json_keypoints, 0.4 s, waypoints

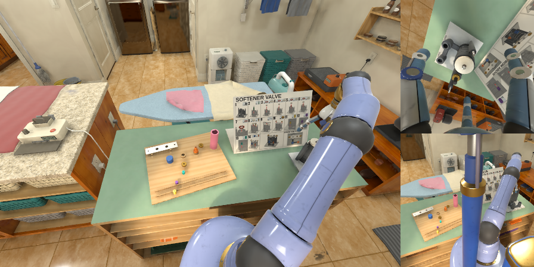R 478 -455 198, -1 -1 -100, 100 2 -1, 142, tips 0 -82 146, 71 41 147, -71 41 147. Base. Camera 20 140 750, 69 -9 -72, -13 -99 0
{"arm": {"points": [478.2, -454.0, 317.7, 396.6, -456.8, 198.1, 558.6, -454.1, 197.3], "thumb": [0.0, -82.0, 146.5], "index": [71.2, 41.0, 147.0], "middle": [-71.3, 40.9, 146.9]}, "base": [0.0, 0.0, 0.000]}

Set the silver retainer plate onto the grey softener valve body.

{"arm": {"points": [487.8, -391.2, 328.0, 417.5, -393.8, 208.4, 557.0, -391.4, 207.6], "thumb": [0.0, -66.7, 146.8], "index": [57.6, 33.0, 146.5], "middle": [-56.7, 32.9, 146.4]}, "base": [0.0, -0.2, 0.000]}
